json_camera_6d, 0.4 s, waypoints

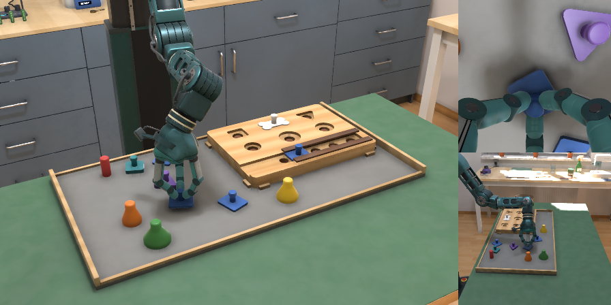R -107 83 1161, 2 87 50, 84 -29 46, 12, tips 0 -13 152, 12 7 152, -13 8 151. Base. Camera 699, -2 -86 -50
{"arm": {"position": [-0.107, 0.083, 1.161], "rotation": [-0.539, -0.413, 0.734, 0.842, -0.285, 0.458], "gripper": 0.012, "thumb": [0.000, -0.013, 0.152], "index": [0.012, 0.007, 0.152], "middle": [-0.013, 0.008, 0.151]}, "base": [0.000, 0.000, 0.000]}

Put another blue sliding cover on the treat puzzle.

{"arm": {"position": [-0.056, 0.042, 1.173], "rotation": [-0.621, -0.387, 0.681, 0.783, -0.321, 0.532], "gripper": 0.000, "thumb": [0.000, -0.002, 0.146], "index": [-0.003, -0.002, 0.142], "middle": [0.003, -0.001, 0.143]}, "base": [0.000, 0.000, 0.000]}
